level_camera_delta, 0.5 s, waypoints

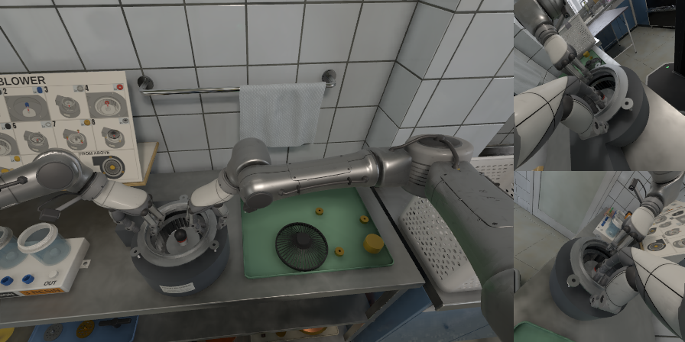R -119 533 355, 0 100 -1, -100 0 -5, 26, tips 15 28 134, 26 71 135, 7 71 135, -11 47 60. L -290 534 348, 0 100 0, -100 0 -5, 26, tips 16 -33 135, 26 -75 135, 7 -75 135, -11 -46 60. Base. Camera 662, 0 69 73, 100 0 0

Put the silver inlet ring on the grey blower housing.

R499513500500500500486t498514496i499494499m500494497r500500500 L500514500500500500485t499486496i499507498m500506498r500501501 B500500500
